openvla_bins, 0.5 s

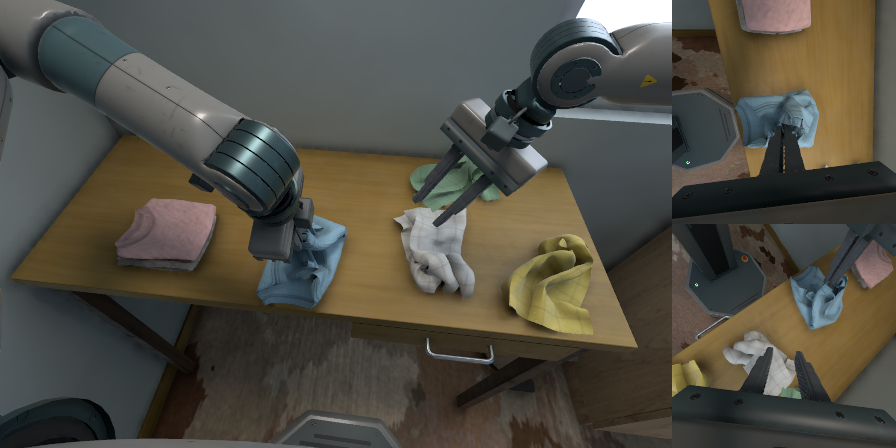R 158 -28 543, -34 54 77, -58 -76 28, 40. L -71 30 568, 3 33 94, 11 -94 33, 4. Base. Head 7 53. Camera 1413, 0 -60 -80

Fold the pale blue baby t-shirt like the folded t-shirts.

128 128 128 128 128 128 80 126 148 129 99 125 130 10 128 128 128 128 128
